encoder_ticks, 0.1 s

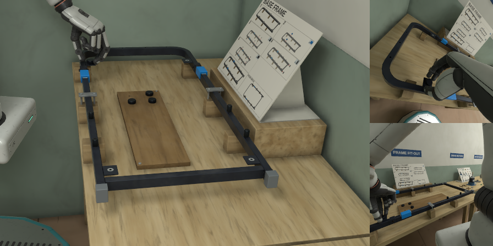R joints -74 7 120 -63 62 87, 308 436 111, -1 -1 -100, 100 -1 -1, 29, tips 22 41 176, 33 91 178, 9 92 178, -14 57 94, -30 55 84. Torso joints 430. Base. Camera 671 -1317 764, 0 89 -45, 100 3 6
1203,2122,3415,1333,2752,3033,29,22,41,176,33,91,178,9,92,178,-14,57,94,-30,55,84,430,0,0,2048

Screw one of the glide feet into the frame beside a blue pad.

1202,2123,3416,1331,2752,3035,21,22,45,176,33,88,178,9,86,177,-14,57,93,-30,55,85,430,0,0,2048
